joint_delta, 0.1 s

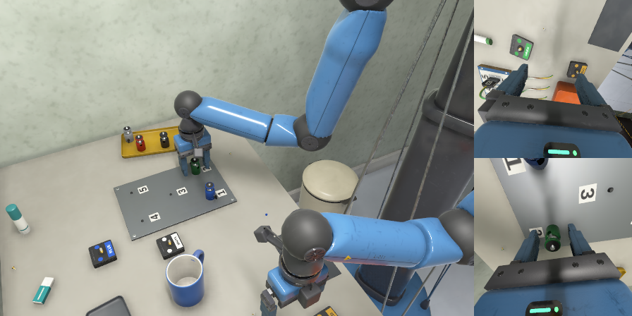R joints 62 3 98 0 -101 49, 252 -545 26, 0 0 -100, 93 -37 0, 58. L joints -36 20 94 0 -114 107, 457 -59 133, 0 -1 -100, -95 32 0, 94. Torso joints 702. Base. Camera 779 92 834, -54 -49 -69, -67 75 0

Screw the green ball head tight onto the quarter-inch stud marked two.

R500502523500476500536 B500500500
